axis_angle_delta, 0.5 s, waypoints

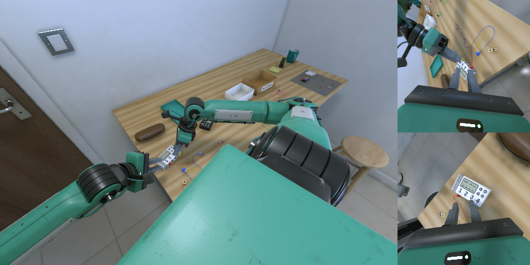R 433 -307 79, 16 42 -89, 67 -71 -21, 26. L 403 -196 140, 7 -76 -65, -34 59 -73, 19. Camera 104 -62 642, 42 -51 -75, -77 -64 0

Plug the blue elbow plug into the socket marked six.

right position: -2.9 1.4 -0.3; rotation: -0.39 0.37 -0.84 34.2
left position: -0.4 1.9 2.2; rotation: -0.94 0.04 0.33 18.8
